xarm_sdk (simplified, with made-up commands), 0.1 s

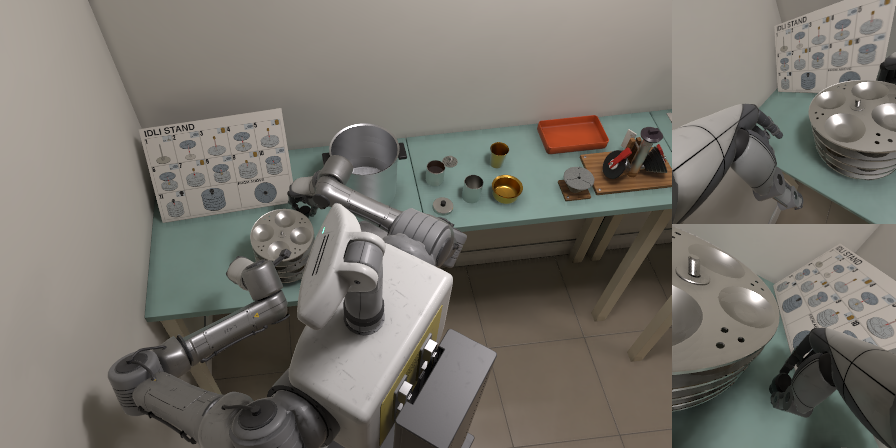R 544 -455 64, 0 0 -100, 99 16 0, 16, tips 15 27 134, 17 71 135, 7 48 68, -11 46 60. L 486 -157 144, -1 -25 -97, -100 3 1, 61, tips 10 1 134, 16 -103 136, 7 -47 80, -11 -44 71. Base. Camera -208 413 1564, 35 -47 -81, -84 -54 -5
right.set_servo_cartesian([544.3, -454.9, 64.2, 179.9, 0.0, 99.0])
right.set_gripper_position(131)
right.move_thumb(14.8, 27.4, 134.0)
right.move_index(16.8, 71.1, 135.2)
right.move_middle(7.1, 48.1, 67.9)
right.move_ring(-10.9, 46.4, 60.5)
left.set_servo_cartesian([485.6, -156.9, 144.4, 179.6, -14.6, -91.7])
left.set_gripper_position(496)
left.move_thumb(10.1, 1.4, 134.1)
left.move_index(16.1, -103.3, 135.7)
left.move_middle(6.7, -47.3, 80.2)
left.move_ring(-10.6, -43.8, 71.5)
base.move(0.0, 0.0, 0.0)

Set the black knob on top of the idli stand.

right.set_servo_cartesian([544.3, -455.0, 71.9, 179.9, 0.0, 99.0])
right.set_gripper_position(4)
right.move_thumb(14.8, 39.5, 130.7)
right.move_index(17.7, 59.2, 132.2)
right.move_middle(7.1, 48.1, 67.5)
right.move_ring(-10.9, 46.7, 60.5)
left.set_servo_cartesian([485.6, -157.0, 144.4, 179.6, -14.7, -91.7])
left.move_thumb(10.2, 1.8, 134.1)
left.move_index(16.1, -103.6, 135.6)
left.move_middle(6.7, -47.4, 80.6)
left.move_ring(-10.6, -43.5, 71.8)
base.move(-0.1, -0.2, 0.0)
